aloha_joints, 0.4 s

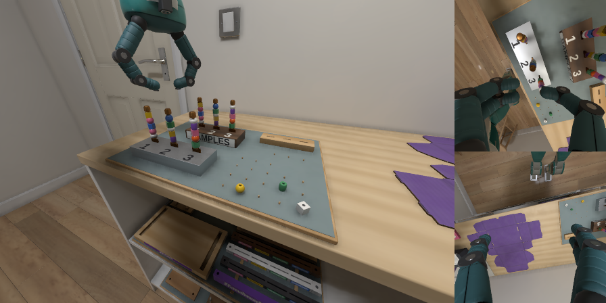R joints 134 73 -67 108 127 -110 -16, 371 -172 388, 0 0 -100, 0 100 0, 126, tips 0 -75 146, 12 74 147, -12 74 147. L joints 85 97 -56 130 -75 89 40, 360 305 156, -5 1 -100, 96 -27 -5, 29, tips 0 23 129, 12 -23 130, -12 -23 130. Torso joints 430. Base. Head 34 29. Camera 178 51 192, 73 49 -48, 56 -83 0
[1.479, 1.685, -0.970, 2.263, -1.312, 1.560, 0.703, 0.23, 0.000, 0.023, 0.129, 0.012, -0.023, 0.130, -0.012, -0.023, 0.130, 2.337, 1.272, -1.161, 1.879, 2.225, -1.915, -0.282, 1.00, 0.000, -0.075, 0.146, 0.012, 0.074, 0.147, -0.012, 0.074, 0.147, 0.430, 0.000, 0.000, 0.000, 0.593, 0.504]

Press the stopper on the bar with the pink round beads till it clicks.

[1.474, 1.498, -1.010, 2.236, -1.419, 1.559, 0.966, 0.21, 0.000, 0.022, 0.130, 0.012, -0.021, 0.130, -0.012, -0.022, 0.130, 2.338, 1.273, -1.161, 1.880, 2.226, -1.915, -0.282, 1.00, 0.000, -0.075, 0.146, 0.012, 0.074, 0.147, -0.012, 0.074, 0.147, 0.430, 0.000, 0.000, 0.000, 0.593, 0.503]
